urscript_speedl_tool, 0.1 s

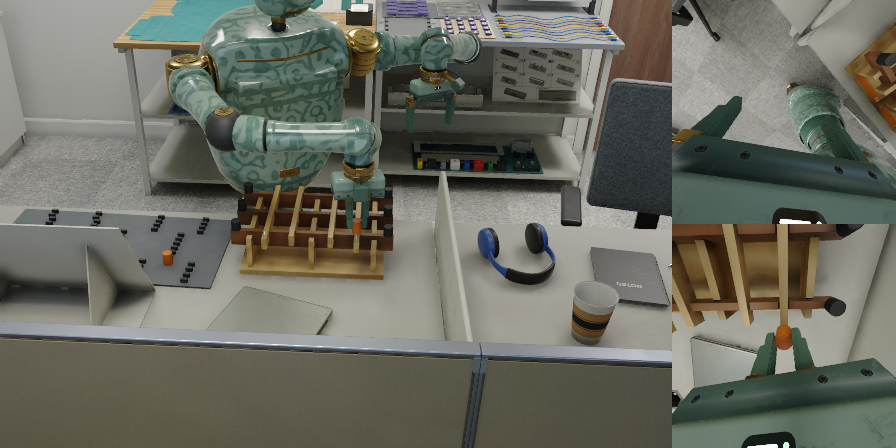R 56 850 1395, 0 100 0, 99 0 15, 21. L 253 774 1772, 0 100 0, -89 0 -45, 110. Base. Camera 1007, 1 52 85, 100 -1 0

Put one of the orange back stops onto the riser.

speedl(in_tool([-0.003, 0.001, 0.019, 0.00, 0.00, 0.00]), a=5) # right
rq_move(254) # right
speedl(in_tool([0.000, 0.000, 0.000, 0.00, 0.00, 0.00]), a=5) # left
rq_move(0) # left
set_base([0.000, 0.000, 0.00])
